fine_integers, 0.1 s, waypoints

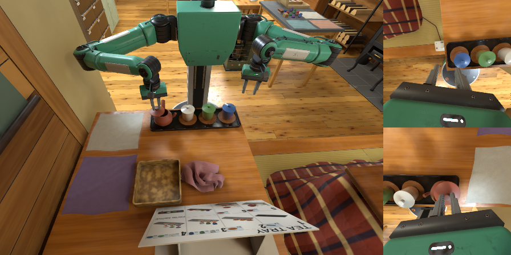R 479 -283 151, 0 0 -100, 19 -98 0, 16. L 468 160 219, -1 0 -100, -26 -97 0, 40. Base. Camera 1104 -180 725, -64 7 -76, 9 100 2
47935,-28272,15128,-31278,-2936,-23,1617,46792,15966,21920,-31134,4108,101,4034,0,0,0

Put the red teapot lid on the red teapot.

45575,-27153,15095,-31243,-3027,31,992,46829,15994,21902,-31144,4268,56,4034,-2,-1,0
